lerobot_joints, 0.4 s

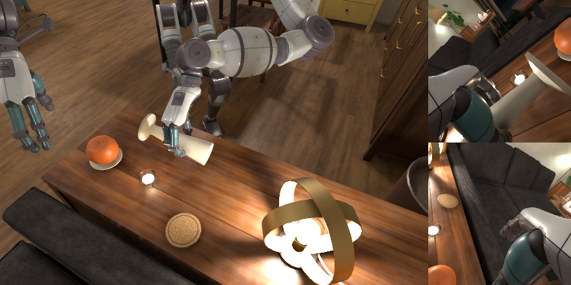R joints 33 94 -7 115 70 -47 34, 659 -517 827, 0 0 -100, 100 0 0, 119, tips 21 -14 152, 30 130 154, 6 130 155. L joints 93 16 -79 105 24 -74 45, 690 -195 687, 17 7 -98, -78 62 -9, 47, tips 22 -23 153, 30 -89 155, 6 -93 154. Torso joints 293. Camera 1207 -251 1248, -64 19 -74, 29 96 0
{"right_j1.pos": 33.0, "right_j2.pos": 94.2, "right_j3.pos": -6.9, "right_j4.pos": 115.0, "right_j5.pos": 69.6, "right_j6.pos": -47.1, "right_j7.pos": 34.4, "right_grip.pos": 100, "right_thumb_x.pos": 21.3, "right_thumb_y.pos": -13.5, "right_thumb_z.pos": 151.9, "right_index_x.pos": 30.0, "right_index_y.pos": 129.6, "right_index_z.pos": 153.6, "right_middle_x.pos": 5.7, "right_middle_y.pos": 130.2, "right_middle_z.pos": 154.5, "left_j1.pos": 92.7, "left_j2.pos": 16.2, "left_j3.pos": -78.9, "left_j4.pos": 105.2, "left_j5.pos": 23.9, "left_j6.pos": -74.3, "left_j7.pos": 44.7, "left_grip.pos": 40, "left_thumb_x.pos": 21.7, "left_thumb_y.pos": -22.9, "left_thumb_z.pos": 153.3, "left_index_x.pos": 30.3, "left_index_y.pos": -88.6, "left_index_z.pos": 154.7, "left_middle_x.pos": 5.8, "left_middle_y.pos": -93.0, "left_middle_z.pos": 154.4, "t1.pos": 292.6}

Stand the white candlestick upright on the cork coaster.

{"right_j1.pos": 33.0, "right_j2.pos": 94.2, "right_j3.pos": -6.8, "right_j4.pos": 115.1, "right_j5.pos": 69.6, "right_j6.pos": -47.2, "right_j7.pos": 34.4, "right_grip.pos": 100, "right_thumb_x.pos": 21.2, "right_thumb_y.pos": -13.5, "right_thumb_z.pos": 151.9, "right_index_x.pos": 30.0, "right_index_y.pos": 129.5, "right_index_z.pos": 153.6, "right_middle_x.pos": 5.7, "right_middle_y.pos": 130.2, "right_middle_z.pos": 154.5, "left_j1.pos": 88.6, "left_j2.pos": 17.2, "left_j3.pos": -71.0, "left_j4.pos": 104.9, "left_j5.pos": 21.5, "left_j6.pos": -69.2, "left_j7.pos": 54.1, "left_grip.pos": 27, "left_thumb_x.pos": 23.6, "left_thumb_y.pos": -54.5, "left_thumb_z.pos": 145.3, "left_index_x.pos": 29.8, "left_index_y.pos": -68.7, "left_index_z.pos": 149.6, "left_middle_x.pos": 5.9, "left_middle_y.pos": -81.1, "left_middle_z.pos": 151.4, "t1.pos": 292.7}
